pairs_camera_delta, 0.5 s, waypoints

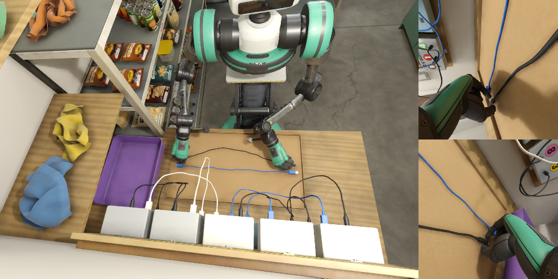R -127 89 1104, -12 38 92, -9 91 -39, 10, tips 15 29 124, 15 65 126, 6 42 73, -10 40 66, -22 40 59. L 369 110 1016, 82 31 48, 11 -91 40, 8, tips 15 -31 124, 15 -63 125, 6 -43 74, -10 -42 64, -22 -40 58. Base. Camera 1034, -14 -41 -90

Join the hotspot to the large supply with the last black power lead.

R: position x=-3 y=-5 z=-11 rotation rx=+1.1 ry=-9.8 rz=+4.3 grip=-1 index index_x=+0 index_y=-1 index_z=+0 middle middle_x=+0 middle_y=+1 middle_z=+1 ring ring_x=+0 ring_y=+0 ring_z=-1 little little_x=+1 little_y=-1 little_z=+1 | L: position x=-2 y=-6 z=-13 rotation rx=+0.1 ry=-1.1 rz=+0.5 grip=+1 thumb thumb_x=+0 thumb_y=+0 thumb_z=+0 index index_x=+0 index_y=+1 index_z=+0 middle middle_x=+0 middle_y=+0 middle_z=+0 ring ring_x=+0 ring_y=+1 ring_z=+1 little little_x=+0 little_y=+1 little_z=+1 | base forward=+0 left=+0 turn_left=+0.0
